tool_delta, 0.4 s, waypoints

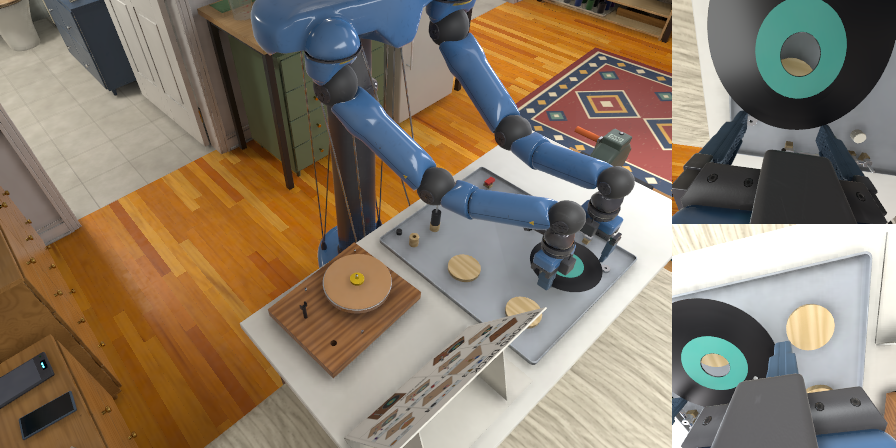R 457 1011 710, 3 100 -6, -78 -1 -63, 0. L 597 1011 826, 1 100 1, -64 0 77, 94. Base. Camera 1109, -5 73 68, 100 6 0

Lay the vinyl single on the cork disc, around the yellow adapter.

R507524463502500493500 L535502462500502494499 B500500500
